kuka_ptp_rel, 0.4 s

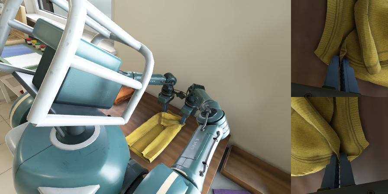R joints 100 2 -123 40 -53 78 120, 604 -65 19, -6 7 -100, 100 2 -6, 4. L joints 90 5 -95 43 -83 84 128, 611 59 17, 0 -7 -100, -100 -1 0, 5. Torso joints 264. Base. Camera -99 -248 614, 70 45 -56, 60 -79 12

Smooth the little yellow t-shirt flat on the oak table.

R: PTP_REL {A1 -1.25, A2 -1.72, A3 0.22, A4 -4.61, A5 0.12, A6 1.46, A7 -1.97}
R: GRIP(21.3)
L: PTP_REL {A1 -0.22, A2 -1.78, A3 0.26, A4 -4.13, A5 0.33, A6 0.49, A7 -2.32}
L: GRIP(20.1)
